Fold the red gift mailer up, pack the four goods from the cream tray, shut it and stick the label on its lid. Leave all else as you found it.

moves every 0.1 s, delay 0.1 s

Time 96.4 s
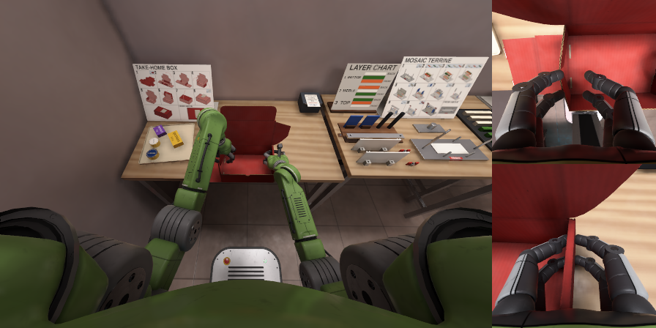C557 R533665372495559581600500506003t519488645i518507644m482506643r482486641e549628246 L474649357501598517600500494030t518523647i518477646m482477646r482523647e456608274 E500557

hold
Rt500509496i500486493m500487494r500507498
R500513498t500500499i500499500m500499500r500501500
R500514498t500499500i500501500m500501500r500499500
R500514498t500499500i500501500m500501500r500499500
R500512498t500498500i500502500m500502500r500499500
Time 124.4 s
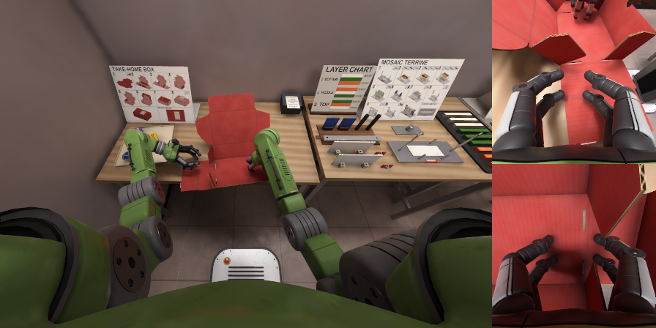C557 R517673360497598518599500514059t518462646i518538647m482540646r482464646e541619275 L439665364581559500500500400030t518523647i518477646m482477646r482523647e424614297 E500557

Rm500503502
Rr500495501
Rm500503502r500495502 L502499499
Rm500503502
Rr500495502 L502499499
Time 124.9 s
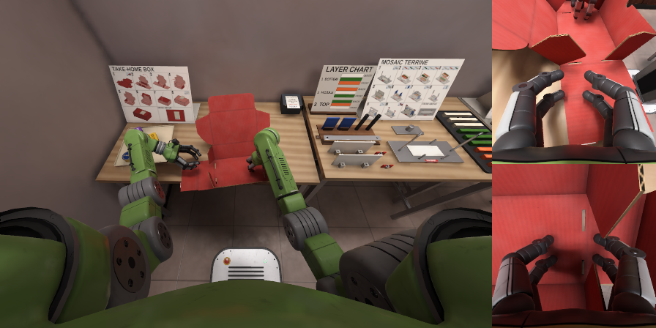C557 R517673360498598518599500514059t518462646i518538647m482539646r482463646e541619275 L439665364581559500500500400030t518523647i518477646m482477646r482523647e424614297 E500557

Rr500494502
Rm500502502
hold
Rr500493501 Lt500505501i500496501m500496501r500505501
Lt500525503i500476503m500476503r500524503
Rm500503501 Lt500551498i500448498m500447498r500553497
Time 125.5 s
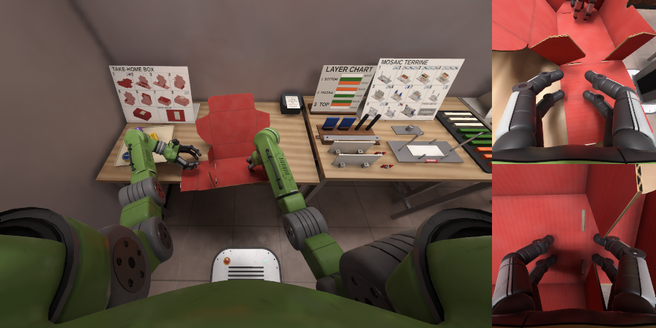C557 R517673360498598518599500514059t518462646i518538647m482538647r482463647e541619276 L439665364581559500500500400034t518525647i518475647m482476647r482525647e424614297 E500557

Rr500493501 Lt500562487i500431485m500431485r500567486
Lt500554478i500442479m500442479r500558479
hold
Rr500492501 Lt500514489r500515489
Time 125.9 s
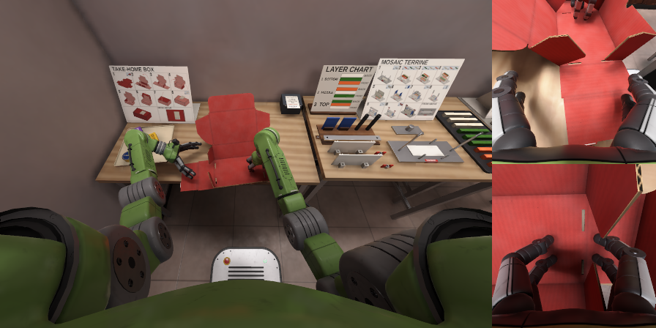C557 R517673360498598518599500514059t518462646i518538647m482538647r482463647e540619276 L439665364581559500500500400126t518592635i518406635m482406635r482593636e424614297 E500557

Lt500507494m500495496
Lt500507493
hold
hold
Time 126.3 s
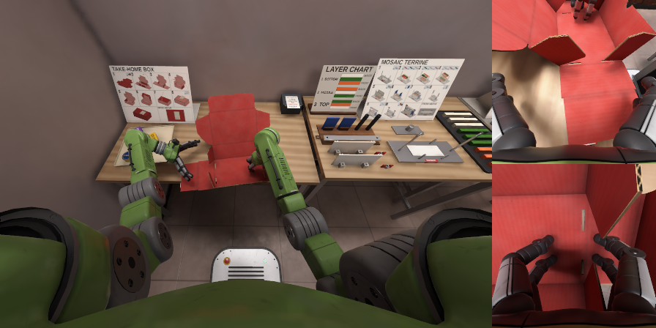C557 R517673360498598518599500514059t518462646i518538647m482538647r482463647e540619276 L439665364581559500500500400126t518600628i518398629m482398629r482602629e424614297 E500557

Rr500491501 L510507492499501500500
Rm500503501 L519514485498503500500
L524514485498503500500
L525510490499503500500
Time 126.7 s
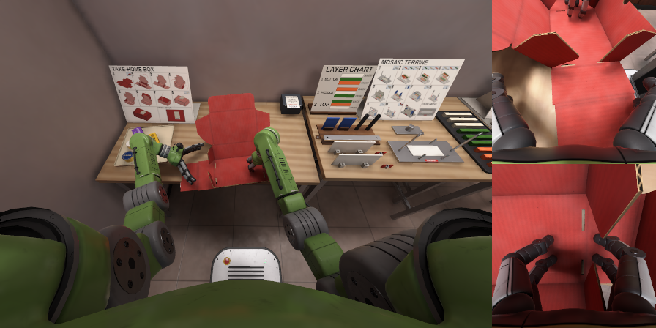C557 R517673360498598518599500514059t518462646i518538647m482538647r482463646e541619275 L444669360581559497497498400126t518601627i518398629m482398629r482602629e426617294 E500557

Rr500491501 L525506494500503500500
L525503496500502500500
Rr500491501 L522501494500499500500
Rr500490501 L518501489501497500500
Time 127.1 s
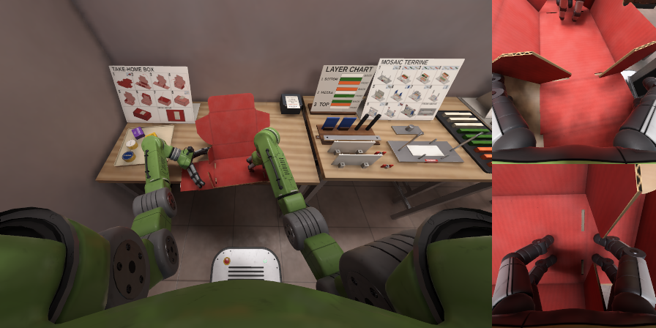C557 R517673360498598517599500514059t518462646i518538647m482538647r482463646e540619275 L454672357580559494495498400126t518601627i518397628m482398629r482602629e432620291 E500557

L514502486503496499500
L509503485504495499500
L506504488504494500500i500504503
L506504492503494500500
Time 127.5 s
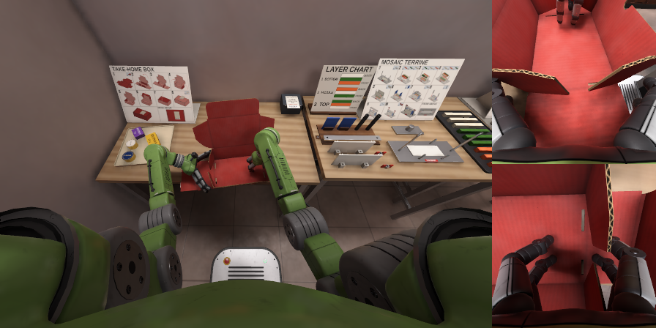C557 R517673360498598517599500514060t518462646i518538647m482538647r482462646e540619276 L459673352581559504503502400126t518601627i518395626m482398629r482602629e437626280 E500557

Rr500490501 L506503496502494500500i500504503
Rm500504501 L506502498501494500500i500503502
L507499499500495498500
Re501503496 L507496500499496496500e503506494
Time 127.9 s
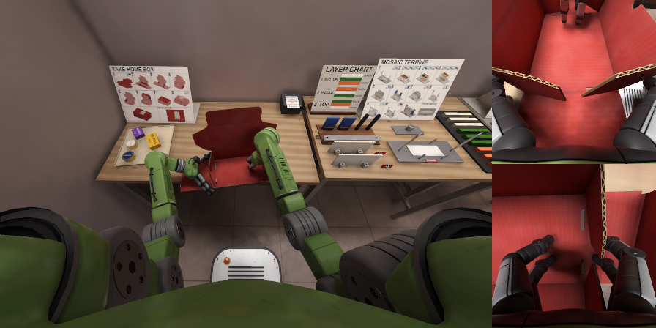C557 R517673360498598517599500515060t518462646i518538647m482538646r482462646e540619276 L461673351580559513513505401126t518601627i518399629m482398629r482602629e440629272 E500557

L507494501498498495500
Rr500489501 L507493502498500494500i500501500
L508493502499501493500i500499500
L507494502500503492500i500499499
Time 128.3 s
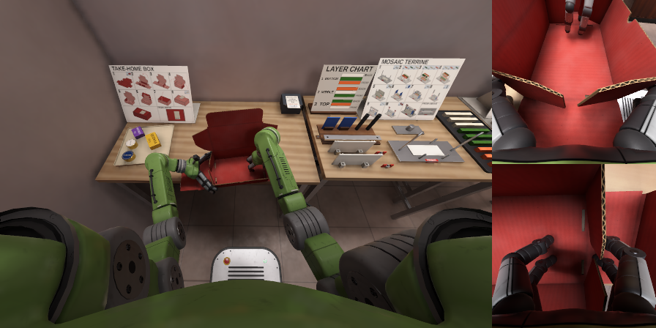C557 R517672360497598517599500515060t518462646i518538647m482538646r482463646e541618276 L464671351584552514516501401126t518601627i518400630m482398629r482602629e440630271 E500557

L505496502t501500500i500499499
hold
L502498500500501500500
Rr500488502
R501510496t500503500i500497500m500499501r500497502 L503499500m500503502r500497502
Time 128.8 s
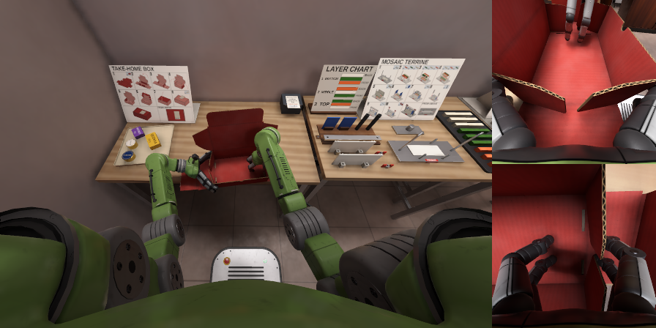C557 R517672360497598517599500514060t518462646i518538647m482538646r482463646e541618276 L465669352588547513515500401126t519601627i518399629m482398629r482602629e440629273 E500557

R501503496t500505500i500495500m500495500r500503501 L503500500m500506503r500494503
R502495496r500505500 L502502500m500505503r500494503
R505492498t500505500i500495500r500505500 L502502500t500499501i500501501m500499500r500500501
R508490501t500505500i500495500m500495500r500505500 L501502500t500495504i500507505m500503503r500497503
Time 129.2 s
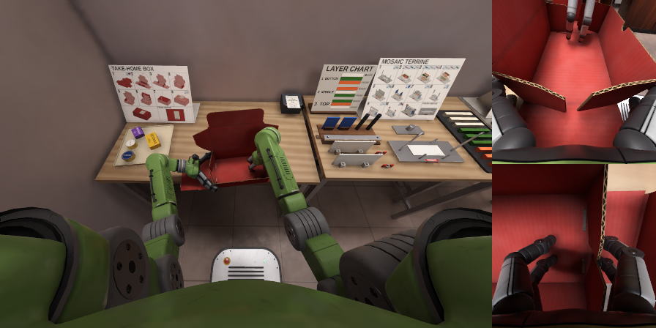C557 R517671359497599516599500514052t518466646i518535647m482536647r482465647e541617275 L465670351588546513514500401126t519601627i518399630m482404632r482595633e439629273 E500557

R511492501t500505500i500495500m500495500r500505500
R510493501t500505500i500495500m500495500r500505500 Lt500495504i500508506m500506504r500494504
R506496501500501500500t500505500i500495500m500495500r500505500 Lm500505502r500495502
R501498500t500505500i500495500m500495500r500505500 Lt499496502i500506504m500505502r500495502
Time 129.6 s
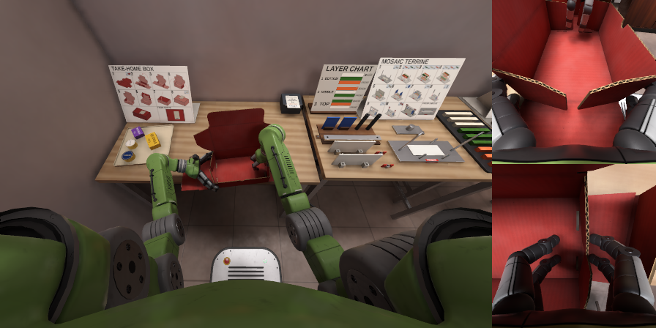C557 R521668360497598517599500514042t518472647i518529647m482530647r482470647e542616274 L465670352588547512514500401126t519598630i518402632m482406635r482593636e439629273 E500557

Rt500505500i500495500m500495500r500505500 Lt499494504i500508505m500506503r500494503
R499500499t500505500i500495500m500495500r500505500 Lt500494505i500510506m500506503r500494503
R499500499t500505500i500495500m500495500r500505500 L501500498t500495504i500509505m500506503r500494503
R499500499t500505500i500494500m500495500r500505500 Li500509505m500507504r500492504
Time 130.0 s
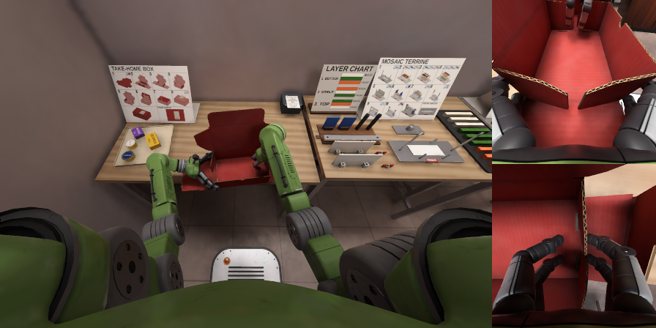C557 R521667360497598517599500514030t518478646i518524647m482525647r482476647e542616275 L465670352587547512514500401126t518594632i518405634m482411637r482589637e439629273 E500557

R499500499t500505500i500494500m500495500r500505500 Li500506503m500506503
R499500498t500505500i500499500m500495500r500505500 Lt500500499i500503502m500503502r500495503
R498499498t500505500i500500499m500495500r500505500 Lt500501499i500501500m500502500r500497501
Rt500505500m500494500r500506500 Li500499500m500499500r500499500
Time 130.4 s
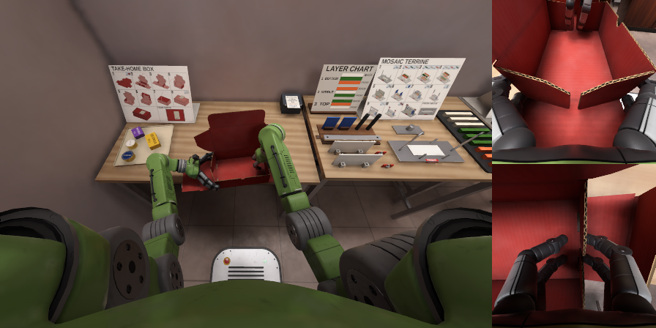C557 R521668360498598517599500513021t518484646i518521648m482520647r482482647e541616275 L465670352587547512514500401126t519592634i518408635m482413638r482588638e439629273 E500557

R499500499t500505500m500494500r500506500 Lt500501500m500499499r500500499
R499500499t500505500m500494500r500506500 Lt500501500m500498499r500501500
R499500499t500505500m500494500r500506500 Lr500501500
Rt500505500m500494500r500506500 Li500502501m500497498r500502499
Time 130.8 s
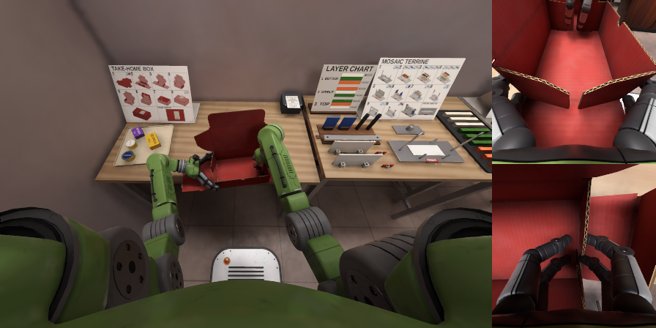C557 R520668359497598517599500514015t518491646i518522647m482514647r482488647e541616275 L465671351587547512514500401126t519594633i518406634m482411637r482589636e439630273 E500557

R499499499m500494500r500506500
R499499499m500494499
Rt500502499i500496499m500494498r500505498 Lr500501499
Rt500510495i500483494m500483491r500517491
